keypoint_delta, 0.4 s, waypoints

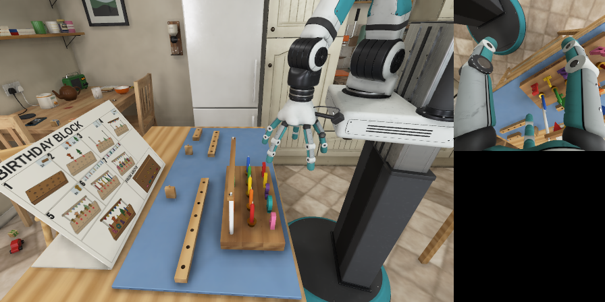R 186 315 540, 0 100 0, -100 0 4, 158, tips 0 -90 147, 86 -28 147, 53 73 147, -53 73 147, -86 -28 147. Base. Camera 473, -1 51 86, 100 2 0

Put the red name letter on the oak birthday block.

done
